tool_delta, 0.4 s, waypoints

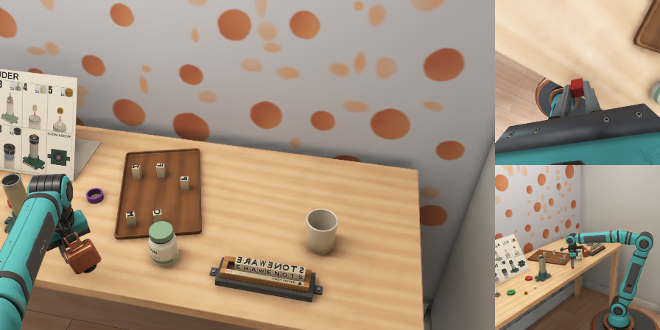R -461 1051 876, 1 100 0, 83 0 56, 22. Camera 1118, -1 65 76, 100 1 0

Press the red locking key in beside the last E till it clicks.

R453564416500500481478
